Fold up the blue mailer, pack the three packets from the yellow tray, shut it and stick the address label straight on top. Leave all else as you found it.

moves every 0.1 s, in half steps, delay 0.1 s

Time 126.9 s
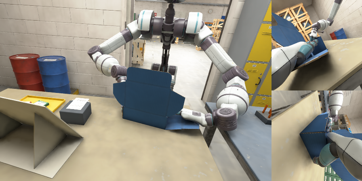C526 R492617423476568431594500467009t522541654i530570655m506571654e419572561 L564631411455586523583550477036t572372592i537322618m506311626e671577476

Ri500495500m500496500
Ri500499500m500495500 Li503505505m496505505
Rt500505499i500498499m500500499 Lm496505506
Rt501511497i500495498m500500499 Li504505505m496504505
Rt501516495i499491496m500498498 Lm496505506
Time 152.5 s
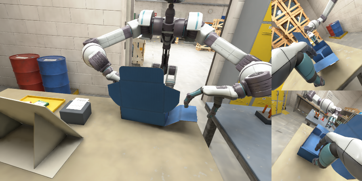C526 R489604433513599497594486469025t521536654i530595657m506567646e416553542 L584592395469595510590533470096t522500653i530384655m506384654e683553470

Ri500487498m500507504 L529506489503500504500t500497500i500502500m500503500
Rm500509505 L529508489503500504500t500498499i500503499m500505500
Rm500512507 L530506487t500500499i500501499
Rm499513508 L529508489501500503500t500497500i500504500m500505500
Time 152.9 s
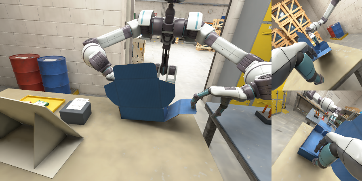C526 R489604433513599496594487469019t521536654i530581655m507569647e416552542 L590592393466593511589536470087t522495653i530388654m506389654e684553471

Rm499513508 L529508489501500503500t500496500m500502500
Ri500499500m499513508 L527508488503500504500t500489500i500508500m500503500
Rm499512508 L527506485t500499500i500501500
Rm499510508 L525510488502500501500t500498500i500503500m500505500
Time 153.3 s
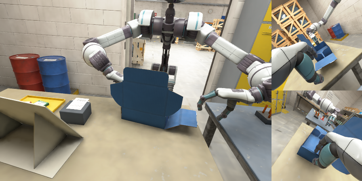C526 R490603433513599495594486469024t521536654i530582655m506579652e416552543 L596593391464592512588538471074t522488653i530394655m506393654e685554471

Rm499511508 L519512490502500501500t500498500i500504500m500505500
Ri500498499 L514514492t500496500m500505500
L509516491t500496500i500505500m500505500
Ri500500499 L507520492t500496500i500505500m500505500
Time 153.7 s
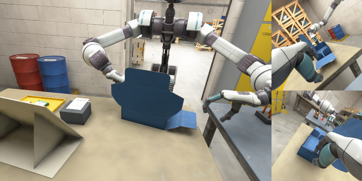C526 R489603433513599495594486469027t521536654i530580654m505586658e416553543 L600594390463592512587539471068t522486653i530398655m506398654e685554472

Ri500500501m500497498 L506518494t500496500i500505500m500505500e502498501
Rm501492496 L505514498t500496500i500504500
Rm501492495 Lt500495500i500504500
Lt500488499i500508499m500504499
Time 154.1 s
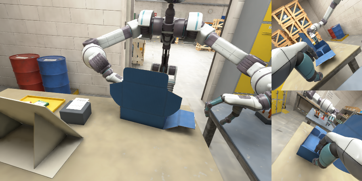C526 R489605433513599497594487469026t521536654i530581655m506584657e416553542 L601598389463592513587539471058t522481653i530403655m506404654e685554472

Lt500501500i500501500m500501500
Lt500503500i500498500m500499500
hold
Li500498500
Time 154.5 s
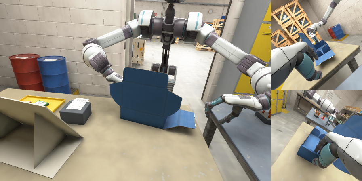C526 R489605433512599497594487469025t521535654i530581655m506581654e416553542 L601598389463592512587539471054t522479653i530405654m506404654e685554472

R502500501 L501500503
R504500502 L503498504
hold
hold
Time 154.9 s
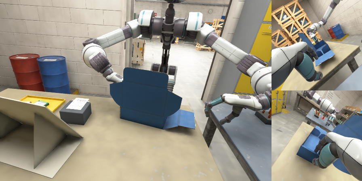C526 R490605433512599497594487469025t521535654i530581655m506581654e416553542 L602597390463592512587539471056t522480653i530404654m506404654e685554472

hold
R505506496502500505500t500502499i500497499m500498500 L488504509t500503500i500497500m500498500
R509510491504500514500t501505499i500495499m500499500 L477508517501500503500t500502500i500498500
R514512492504498518500t501513496i500490497m500496498 L470510522t500505500i500495500m500495500
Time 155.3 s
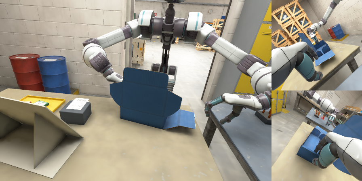C526 R490606432510599497594490469022t521537653i530579655m506580654e417552540 L600598391463592513587539471058t522481653i530403654m506403654e685555473

R512512491505498516500t500501500i500498500m500498500 L471508520501500503500t500501500i500499500m500499500
R507506495503500511500t499500501i500498501m500496501 L471508520501500503500t500504500i500496500m500496500
Rt499493502 L471508520t500501500i500499500m500499500
Ri500496500m500495500 L470508522501500503500t500505500i500496500m500496500e503506506
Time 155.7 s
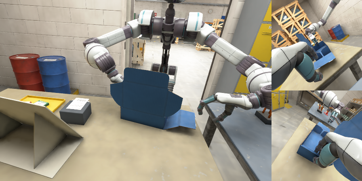C526 R492608431500600500595500469015t521541653i530574655m506576655e419551536 L594600395461591513587541471065t521485653i530399654m506399654e686558474

R500500500i500495500m500494500 L470506522501500503500t500501500i500499500m500499500
R500504500i500495500m500494500 L471508520501498503500t500504500i500496500m500496500
R500506500i500495500m500495500 L471510520500498504500t500501500i500499500m500499500
R500506500i500500499m500494500 L471510520502500505500t500504500i500496500m500496500
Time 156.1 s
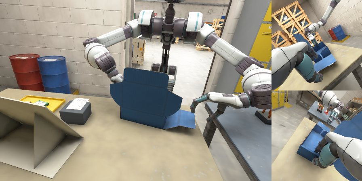C526 R491608431500600500595500469012t521537653i530569655m506570655e419551537 L587601399460591513586542472072t521488653i530396654m506396654e686559475

Rt501511498i500494498m500497499 L471514520t500501500i500499500m500499500
Rt503523493i499487494m500495496 L473524515501500503500t500504500i500496500m500496500
R500500500t504532488i499481492m501492494 L478538511503500504500t500501500i500499500m500499500
Ri499481491m501491494 L483546506502500505500t500504500i500496500m500496500e486520504
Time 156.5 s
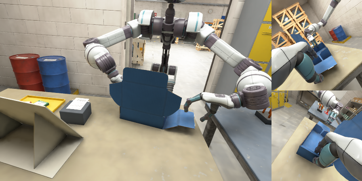C526 R491609431500600500595500469005t521541653i529566654m506567654e419551537 L581605403458590514585544472077t521491653i530393655m506393654e684563476

Ri500480491m501490495 L481546505502500505500t500507500i500493500m500493500
L471532511t500508500i500492500m500492500
Rt505529489 L459516516t500506500
L455502516
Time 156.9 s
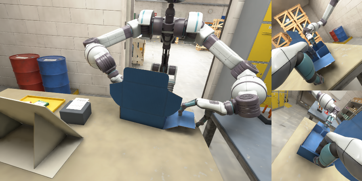C526 R492609431500600500595500469004t520542652i526566653m507566653e419551536 L576613405455588515584547473092t521498653i530386655m506386654e681567476

L455498516
L465478513e497494494
L476454507e505482491
L478440506497500496500
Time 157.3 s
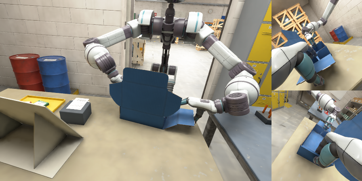C526 R491609431500600500595500469004t520542652i526566653m507566653e419551536 L568610407455588515584547473095t521500653i530385655m506385654e680566475

L473446512498500492500
L464448515497500489500
L460454514496500486500
L453458515494500485500
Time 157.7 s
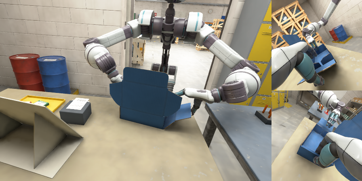C526 R492609431500600500595500469004t520542652i526566653m507566653e419551536 L562599409461591513587541472095t521500653i530385655m506385654e679561471

L449464518494500483500e481468471
L448468519494500483500e476468469
L445470520494500483500e471472470
L443478521496500486500e464482473
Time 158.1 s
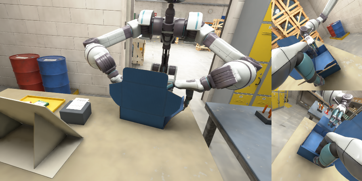C526 R491609431500600500595500469004t520542652i526566653m507566653e419551536 L552592412473596509591529470095t521500653i530385655m506384654e674555465

L440482522497500489500t501499500e462484474
Rt504529489i503479491m500491496 L444486519496500491500
L446488518497500494500
L452492517497500494500
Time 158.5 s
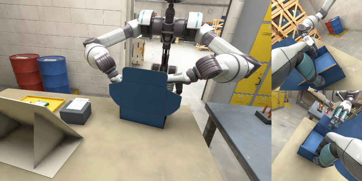C526 R491609431500600500595500469004t519542652i525565653m507566653e419551536 L541589416481598506593520470095t522500653i530385655m506384654e666553460

L454498518
L455504516
L463508514
Rt505531488i503480490m500493496 L503502499t500497501
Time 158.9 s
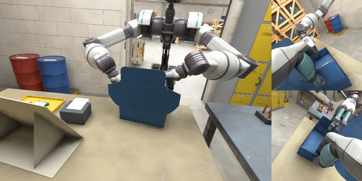C526 R491609431500600500595500469004t519541653i525565653m507566653e419551537 L531589419483598506594518469097t522502653i530385655m506384654e659554457

L545492484501500503500t500496501e535490510
L575492473502500505500t499497501
Ri496485493m500493497 L582498472502500508500t499498500
L579506473503500511500
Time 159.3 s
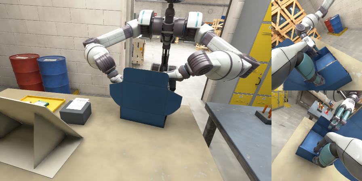C526 R492608431500600500595500469004t522541653i535563653m506566653e419551537 L540588416481598506593520469094t522499654i530385655m506384654e668553461

L577508472505500512500
Rt503530488i497483492 L577506472505500512500e549504527
L579504473505500512500t500501500i500501500m500501500e546500525
L578500470505500512500e539500524
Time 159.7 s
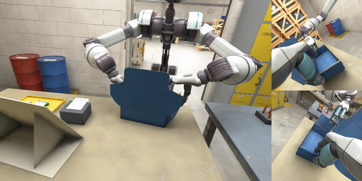C526 R491609431500600500595500469004t521541653i531565654m506567654e419551537 L556589411472596508591529470093t521498654i530385655m506384654e678554467

L576504469504500509500t500499500i500502500m500502500e532500520
Ri499482491 L573506463503500506500m500501500
L570512461t500491500i500506500m500503500
L568512455501500503500t500499500i500503500m500503500
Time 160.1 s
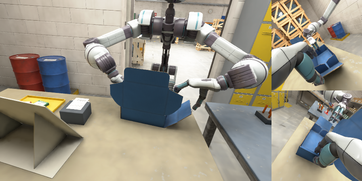C526 R492609431500600500595500469004t522541653i533564654m506567654e419551537 L572589405466593511589536471091t521497654i530387655m506386654e684554471

Ri494485493 L568516455501500503500t500497500i500504500m500505500
L568520460502500501500t500499500m500501500e506494501
L568522464t500491500i500507500m500502500e506492501
Ri499481491 L568526469t500501500i500502500e508494502
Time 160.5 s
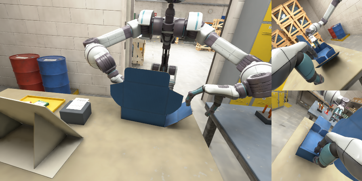C526 R492609431500600500595500469004t520542653i529565654m506567654e419551537 L586593396464593512588538471082t521493654i530391655m506390654e685554472

L562528475500500500500t500499500i500503500m500505500e507500504
L540520486t500499500i500502500m500501500
Lt501485499i500510500m500504500
Lt500501499i500500501m500501500
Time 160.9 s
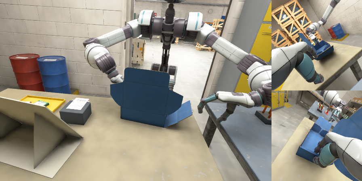C526 R492609431500600500595500469004t521542653i532565654m506567654e419551537 L597597392463592512588538471075t521490654i530396655m506393654e686554472

Lt500502500i500497500m500502500
hold
hold
R496510500500492500500 L495508518502496501500
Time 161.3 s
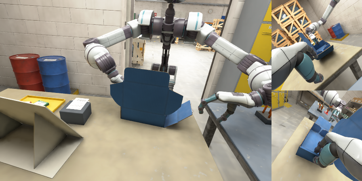C526 R491609431500600500595500469004t521542653i532565654m506567654e419551537 L596597392464593512588538471074t521489653i530395655m506395654e686554472

R491518500500484500500 L488514534501492503500
R491518500 L487520545502490505500
R493518501 L485518540502490505500
R494518499502498501500 L489514524
